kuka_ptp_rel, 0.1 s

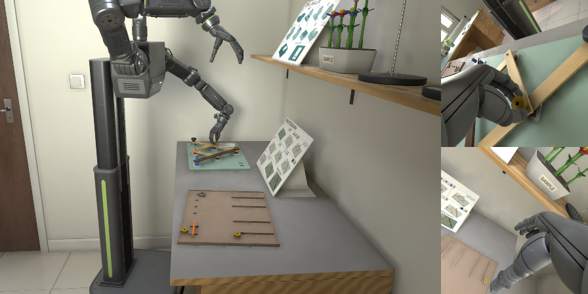R joints -2 122 23 116 -74 62 -141, 454 -306 581, 0 0 -100, 100 0 0, 81, tips 13 -10 103, 18 89 104, 3 90 105, -11 90 102, -24 88 86. L joints 44 62 -86 60 -58 73 39, 343 436 63, 0 0 -100, 52 85 0, 18, tips 13 -23 105, 20 -54 105, 5 -55 106, -8 -36 47, -18 -35 42. Torso joints 915. Base. Camera 552 -1537 657, -8 95 -30, 99 10 3

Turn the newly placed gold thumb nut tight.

R: PTP_REL {A1 0.08, A2 -0.06, A3 -0.04, A4 0.03, A5 -0.02, A6 0.04, A7 -0.01}
L: PTP_REL {A1 -2.61, A2 2.57, A3 1.34, A4 2.81, A5 4.67, A6 -5.95, A7 5.84}
L: GRIP(20.7)
L: SET_thumb({thumb_x 0.0, thumb_y 1.9, thumb_z 0.3})
L: SET_index({index_x 0.4, index_y -1.8, index_z 0.4})
L: SET_middle({middle_x 0.1, middle_y -1.0, middle_z 0.4})
